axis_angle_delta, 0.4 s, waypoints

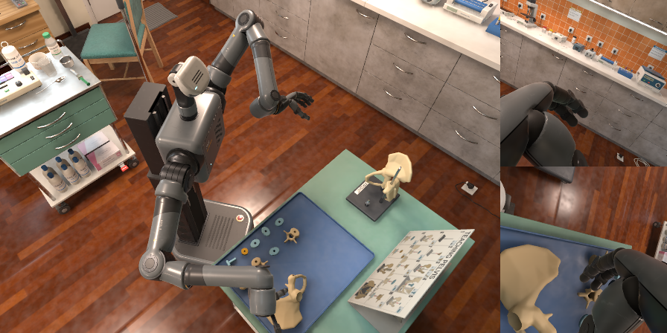R 457 -462 174, 46 57 -69, -78 -12 -62, 80, tips 17 -1 124, 28 95 125, 6 95 125, -17 95 121. L 456 240 355, 86 2 -51, 3 -100 0, 72, tips 17 -2 123, 28 -91 124, 6 -90 125, -17 -91 121. Base. Camera 497 -776 1389, -16 55 -82, 97 24 -3

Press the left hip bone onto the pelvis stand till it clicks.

right position: 3.0 -0.4 -6.4; rotation: 0.67 0.38 -0.64 26.7; thumb: 0.0 0.0 0.0; index: 0.0 0.0 0.0; middle: 0.0 0.0 0.0; ring: 0.0 0.0 0.0
left position: 0.1 0.0 0.0; gripper: 7.2; thumb: 0.0 0.0 0.0; index: 0.0 0.0 0.0; middle: 0.0 0.0 0.0; ring: 0.0 0.0 0.0
base: 0.0 0.0 0.0
